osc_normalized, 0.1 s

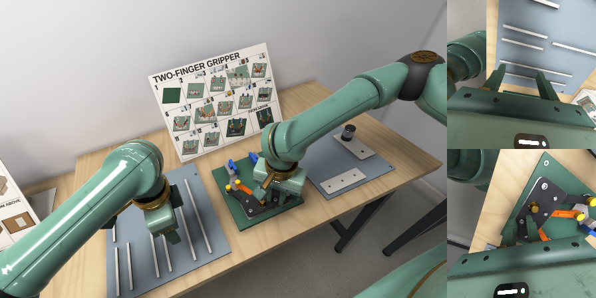R 401 -18 47, 0 1 -100, 74 67 0, 20. L 421 247 100, 0 1 -100, 100 -1 0, 64. Base. Camera 161 178 556, 67 -20 -72, -39 -92 -10

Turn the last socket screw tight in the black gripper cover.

[0.003, 0.006, -0.001, -0.003, 0.003, 0.343, 0.63, 0.000, 0.000, 0.000, 0.000, 0.000, 0.000, -0.17, 0.000, 0.000, 0.000]
